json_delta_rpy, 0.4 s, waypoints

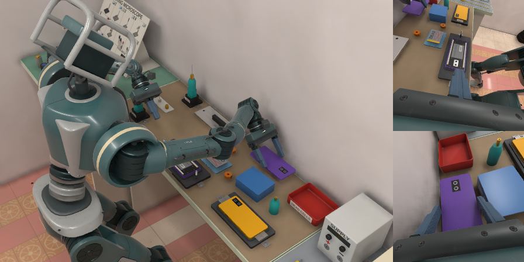R 605 -231 61, 3 -71 -71, -100 -4 0, 78. L 344 148 132, 0 -79 -62, -100 0 0, 0. Base. Camera -321 -1067 1203, 44 63 -64, 82 -57 0

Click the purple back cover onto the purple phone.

{"right": {"position": {"x": -18.3, "y": 18.4, "z": 30.5}, "rotation": {"roll": 0.0, "pitch": -0.1, "yaw": 15.8}, "grip": 0.69}, "left": {"position": {"x": 0.6, "y": -0.6, "z": 1.0}}, "base": {"forward": -0.3, "left": -0.2, "turn_left": 0.0}}
